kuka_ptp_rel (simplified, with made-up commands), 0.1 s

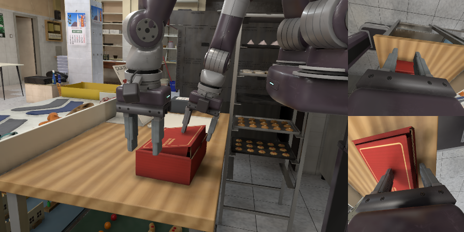R joints -42 17 61 85 -44 12 -3, 345 23 101, 20 -1 -98, -98 4 -20, 70. L joints 23 34 20 102 11 26 -126, 407 319 156, 0 -9 -100, 100 -5 0, 43. Torso joints 814. Base. Camera 237 790 347, 22 -94 -25, -97 -24 4

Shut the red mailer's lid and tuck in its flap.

R: PTP_REL {A1 1.64, A2 8.93, A3 -14.54, A4 7.37, A5 15.78, A6 -0.13, A7 -17.14}
R: GRIP(69.9)
